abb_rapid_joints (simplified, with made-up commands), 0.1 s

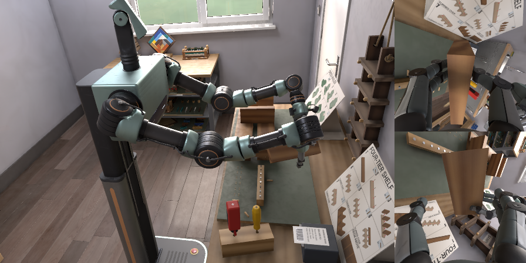R joints 60 -5 48 43 -105 -87, 655 -27 1113, -9 69 -72, -22 69 69, 126, tips 0 -73 145, 12 71 147, -12 71 147. L joints 55 0 53 42 -93 115, 706 88 1077, 18 -66 -73, 24 -69 68, 26, tips 0 21 145, 12 -22 146, -12 -22 147. Torso joints 797. Base. Camera 546 -1037 1784, -22 83 -51, 98 19 -10
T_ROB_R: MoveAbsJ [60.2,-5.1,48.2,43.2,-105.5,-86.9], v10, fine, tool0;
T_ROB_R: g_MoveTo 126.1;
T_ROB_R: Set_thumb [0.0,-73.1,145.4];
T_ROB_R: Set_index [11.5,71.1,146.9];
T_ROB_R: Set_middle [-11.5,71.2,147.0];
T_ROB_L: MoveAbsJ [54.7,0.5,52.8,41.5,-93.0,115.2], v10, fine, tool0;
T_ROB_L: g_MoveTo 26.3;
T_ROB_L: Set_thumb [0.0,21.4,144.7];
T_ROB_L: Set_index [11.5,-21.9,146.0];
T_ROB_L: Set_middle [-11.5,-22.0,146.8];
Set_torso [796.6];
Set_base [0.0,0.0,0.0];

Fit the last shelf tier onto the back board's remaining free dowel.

T_ROB_R: MoveAbsJ [60.3,-4.8,48.8,43.6,-106.1,-86.7], v40, fine, tool0;
T_ROB_R: Set_thumb [0.0,-73.3,145.0];
T_ROB_R: Set_index [11.5,70.2,146.9];
T_ROB_R: Set_middle [-11.5,70.3,147.1];
T_ROB_L: MoveAbsJ [53.9,5.3,55.2,41.4,-100.5,110.8], v400, fine, tool0;
T_ROB_L: g_MoveTo 11.5;
T_ROB_L: Set_thumb [0.0,-12.2,126.8];
T_ROB_L: Set_index [11.5,6.0,134.2];
T_ROB_L: Set_middle [-11.5,6.4,134.6];
Set_base [0.1,0.1,0.0];
